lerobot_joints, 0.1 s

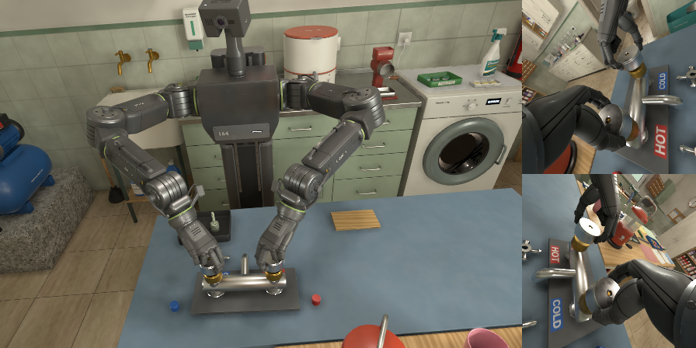R joints 103 31 -112 83 99 -39 7, 618 -75 129, 0 0 -100, 72 70 0, 49, tips 13 8 104, 20 69 105, 5 69 105, -8 36 47, -18 35 43. L joints 104 30 -114 82 103 -38 2, 619 76 130, 0 0 -100, -70 72 0, 49, tips 13 -8 104, 20 -69 105, 5 -69 105, -9 -36 47, -18 -35 43. Torso joints 680. Base. Camera 1136 67 735, -82 -1 -57, 3 100 -6
{"right_j1.pos": 102.6, "right_j2.pos": 31.1, "right_j3.pos": -111.8, "right_j4.pos": 83.0, "right_j5.pos": 98.7, "right_j6.pos": -39.4, "right_j7.pos": 6.6, "right_grip.pos": 60, "right_thumb_x.pos": 12.7, "right_thumb_y.pos": 8.0, "right_thumb_z.pos": 104.4, "right_index_x.pos": 19.8, "right_index_y.pos": 69.4, "right_index_z.pos": 105.3, "right_middle_x.pos": 5.4, "right_middle_y.pos": 69.2, "right_middle_z.pos": 105.0, "right_ring_x.pos": -8.1, "right_ring_y.pos": 35.8, "right_ring_z.pos": 47.2, "right_little_x.pos": -18.3, "right_little_y.pos": 35.1, "right_little_z.pos": 43.0, "left_j1.pos": 103.8, "left_j2.pos": 30.5, "left_j3.pos": -113.8, "left_j4.pos": 82.0, "left_j5.pos": 103.0, "left_j6.pos": -38.5, "left_j7.pos": 2.2, "left_grip.pos": 60, "left_thumb_x.pos": 12.7, "left_thumb_y.pos": -8.1, "left_thumb_z.pos": 104.5, "left_index_x.pos": 19.8, "left_index_y.pos": -68.9, "left_index_z.pos": 105.2, "left_middle_x.pos": 4.9, "left_middle_y.pos": -69.4, "left_middle_z.pos": 105.1, "left_ring_x.pos": -8.8, "left_ring_y.pos": -35.9, "left_ring_z.pos": 46.8, "left_little_x.pos": -18.4, "left_little_y.pos": -35.4, "left_little_z.pos": 42.7, "t1.pos": 679.8, "forward.pos": 0.0, "left.pos": 0.0, "turn_left.pos": 0.0}

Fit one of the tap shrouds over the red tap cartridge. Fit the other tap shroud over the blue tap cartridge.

{"right_j1.pos": 102.2, "right_j2.pos": 31.1, "right_j3.pos": -112.0, "right_j4.pos": 83.1, "right_j5.pos": 98.3, "right_j6.pos": -39.0, "right_j7.pos": 6.8, "right_grip.pos": 42, "right_thumb_x.pos": 13.6, "right_thumb_y.pos": 24.2, "right_thumb_z.pos": 102.5, "right_index_x.pos": 19.0, "right_index_y.pos": 61.0, "right_index_z.pos": 104.5, "right_middle_x.pos": 5.3, "right_middle_y.pos": 61.8, "right_middle_z.pos": 103.2, "right_ring_x.pos": -8.2, "right_ring_y.pos": 35.5, "right_ring_z.pos": 47.4, "right_little_x.pos": -17.9, "right_little_y.pos": 34.7, "right_little_z.pos": 43.0, "left_j1.pos": 103.4, "left_j2.pos": 30.4, "left_j3.pos": -113.9, "left_j4.pos": 81.8, "left_j5.pos": 102.8, "left_j6.pos": -38.2, "left_j7.pos": 2.3, "left_grip.pos": 42, "left_thumb_x.pos": 13.7, "left_thumb_y.pos": -23.3, "left_thumb_z.pos": 103.2, "left_index_x.pos": 19.1, "left_index_y.pos": -60.8, "left_index_z.pos": 104.4, "left_middle_x.pos": 4.9, "left_middle_y.pos": -62.0, "left_middle_z.pos": 103.1, "left_ring_x.pos": -8.9, "left_ring_y.pos": -36.1, "left_ring_z.pos": 46.5, "left_little_x.pos": -17.8, "left_little_y.pos": -34.5, "left_little_z.pos": 43.4, "t1.pos": 679.9, "forward.pos": -0.1, "left.pos": -0.1, "turn_left.pos": 0.0}
